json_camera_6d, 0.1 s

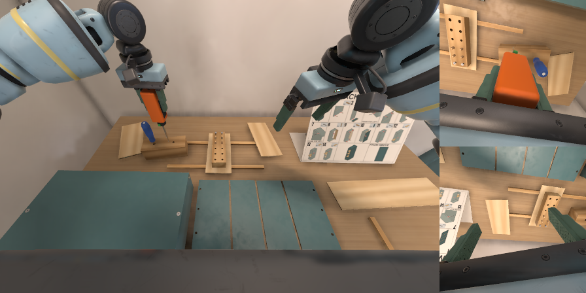R 197 -66 364, -6 51 86, -94 26 -23, 110. L -200 -126 462, 0 63 78, -100 -5 3, 42. Base. Head 0 50. Camera 565, 0 -64 -77
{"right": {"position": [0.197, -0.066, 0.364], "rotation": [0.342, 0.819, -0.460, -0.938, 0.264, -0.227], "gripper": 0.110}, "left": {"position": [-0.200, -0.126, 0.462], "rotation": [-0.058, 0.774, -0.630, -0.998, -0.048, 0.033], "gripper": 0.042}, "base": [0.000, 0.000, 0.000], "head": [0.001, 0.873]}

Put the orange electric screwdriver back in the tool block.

{"right": {"position": [0.197, -0.065, 0.365], "rotation": [0.342, 0.819, -0.461, -0.937, 0.263, -0.228], "gripper": 0.110}, "left": {"position": [-0.205, -0.150, 0.499], "rotation": [0.011, 0.785, -0.620, -1.000, 0.006, -0.010], "gripper": 0.032}, "base": [0.000, 0.000, 0.000], "head": [0.001, 0.873]}
